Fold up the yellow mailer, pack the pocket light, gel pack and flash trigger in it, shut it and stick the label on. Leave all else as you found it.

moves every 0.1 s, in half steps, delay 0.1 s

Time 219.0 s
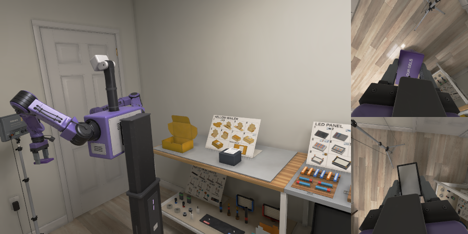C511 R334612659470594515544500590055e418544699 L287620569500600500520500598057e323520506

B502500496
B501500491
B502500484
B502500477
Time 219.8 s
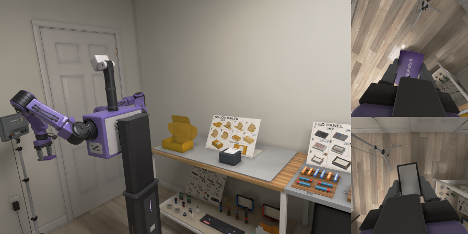C511 R342612668471594519553500585055e427544700 L286620583500600500530500596057e315520516

B507500448
B507500442
R500500502 L500500502 B507499437
R502498502 L502498502 B509499432
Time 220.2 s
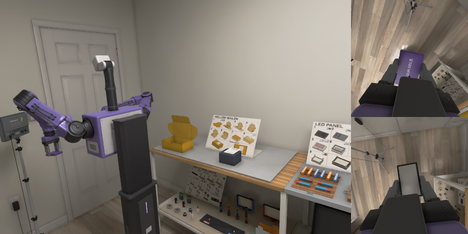C511 R358612681475594523567500574055e449544698 L288620608500600500546500589057e304520539

B510499429
B510499425
B510499421
B510499418
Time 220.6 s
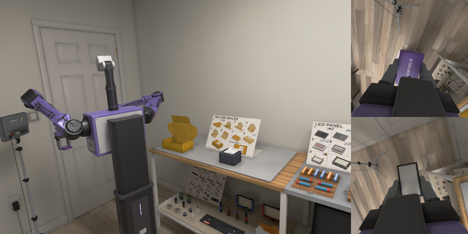C511 R377612693480594527580500560055e466544693 L294620633500600500561500579057e298520558

B511499415
B511499413
R502500500 B511499411
B511499410
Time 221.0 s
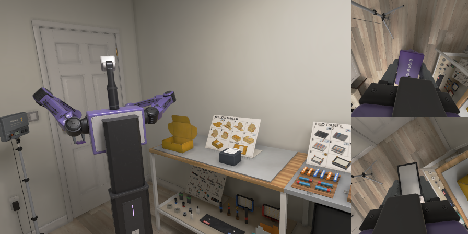C511 R404612701487594531592500540055e491544680 L310620663500600500578500562057e295520589

B512499409
B512499409
L502500500 B512499409
B511499409
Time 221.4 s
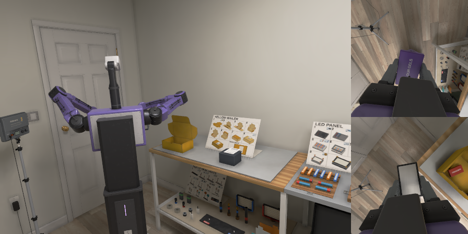C511 R435612703495594534599500515055e513544661 L333620690500600500592500540057e301520623

B511499410
B511499412
B511499414
B511499416
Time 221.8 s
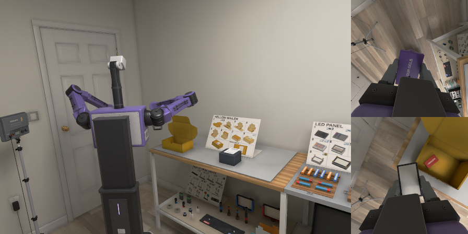C511 R464612697504594534599500489055e529544636 L363620710500600500599500516057e314520653

B510499419
B510499423
B509499427
L498498498 B509499430
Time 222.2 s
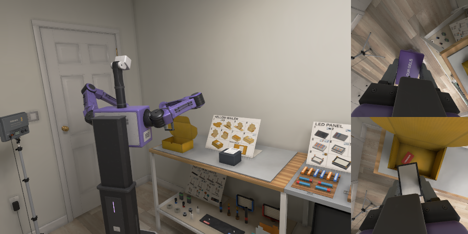C511 R488612686511594532594500467055e538544611 L393620721500600500600500493057e333520677

B508499435
R498498500 B508499440
B507499445
B506499450
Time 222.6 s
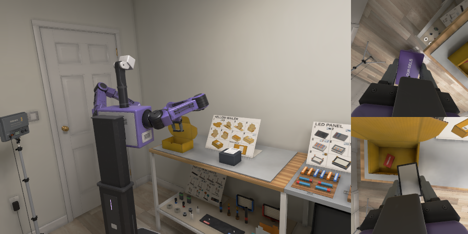C511 R505612673517594529587500451055e541544590 L418620725500600500597500475057e352520693

L498500500 B505499456
B505499462
B504499467
L498500500 B503499474
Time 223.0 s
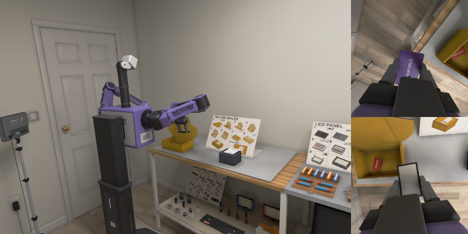C511 R515612663521594527580500440055e540544575 L435620725500600500593500463057e366520702

R498500502 B502499480
B502499487
L496498500 B501499493
hold
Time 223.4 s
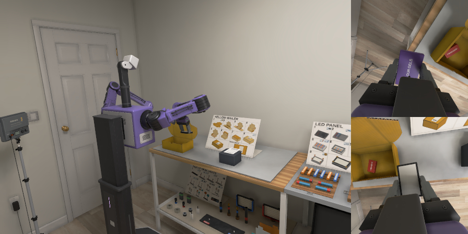C511 R519612658522594526577500436055e540544568 L442620725500600500591500459057e373520705

hold
R498498500
hold
hold
B500500500
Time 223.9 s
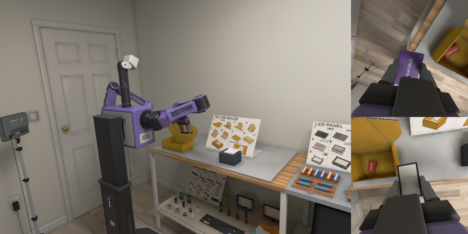C511 R519612658522594526577500436055e539544568 L442620725500600500591500458057e373520705

Le486518513
L500500498e467542531
Le452568544
Le448584550
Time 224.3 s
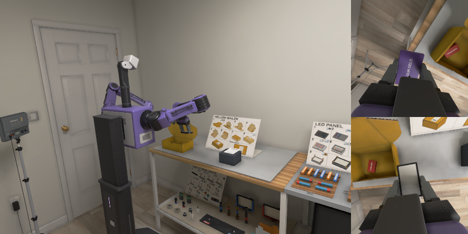C511 R519612658522594526577500436055e539544568 L442620724500600500591500458057e372522707

Le450590546
Le456590540
Le459590534
Le469592529
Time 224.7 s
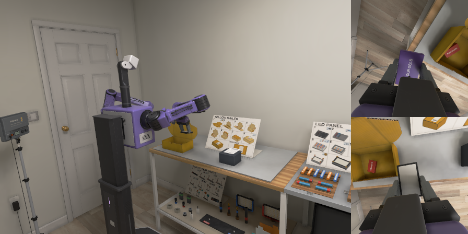C511 R519612658522594526577500436055e539544568 L442620724500600500591500458057e364535714

Le475590525
L498500502e481582519
Le488562512
hold
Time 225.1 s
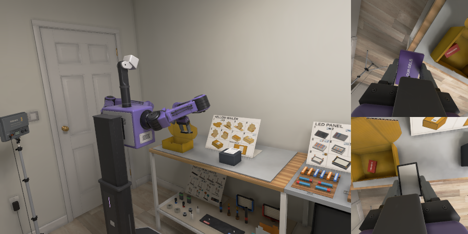C511 R519612658522594526577500436055e539544568 L442620725500600500591500458057e359552719

hold
hold
hold
hold
R485508531506502494500
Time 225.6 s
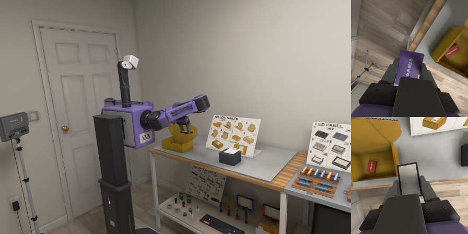C511 R519612658522594526577500436055e539544568 L442620725500600500591500459057e359553719

R470518561512502490500
R456528590517504485500e488486607
R448532600519504485500
R448536602521504485500
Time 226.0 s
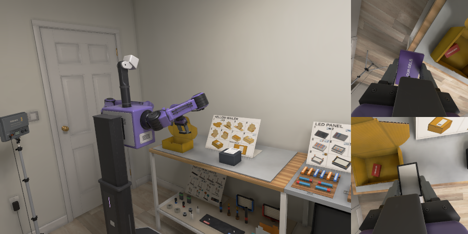C511 R515615667528591530576499435055e539542577 L442620724500600500591500459057e359553719

R448542598520502487500
R454552592518502489500e466522613
R457562586514500491500e468536605
R469580573508500496500
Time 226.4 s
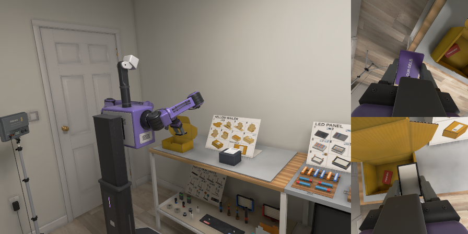C511 R508622683535586538574499433055e534542596 L442620725500600500591500459057e359553719

R482594561502498500500
R500604546
R512608538e490570542
R521610533e491572534
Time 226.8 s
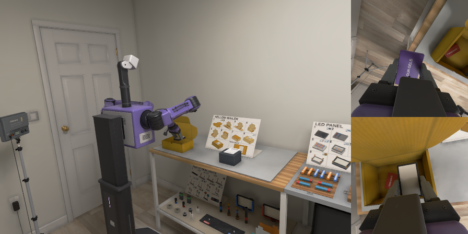C511 R505636693535585539575500434055e530550610 L442620725500600500591500458057e359553719

R525606529e493572526
R523588523e493560520
R517566515
R510540510
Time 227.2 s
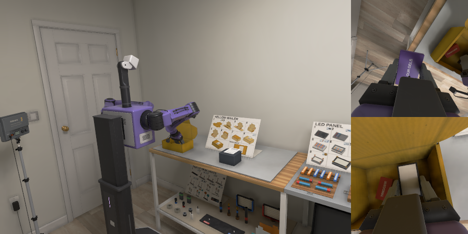C511 R509652697535585539575500434055e528561615 L442620725500600500591500459057e359554719

R504524504
R504512502
hold
hold
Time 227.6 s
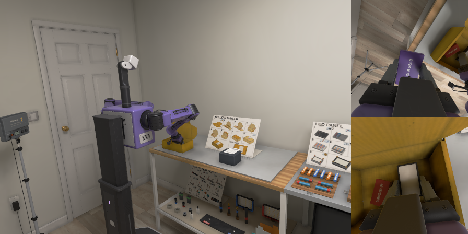C511 R510656698535585540575500434055e528564616 L442620725500600500591500459057e359554719

R500500500
hold
hold
R500500500500500500510
R500502500500500500509
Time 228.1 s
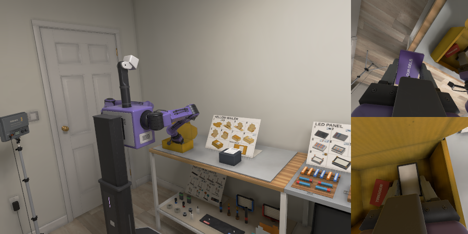C511 R510656698535585540575500434057e528564616 L442620725500600500591500459057e359554719

hold
R500498498
R496480494
R489458486
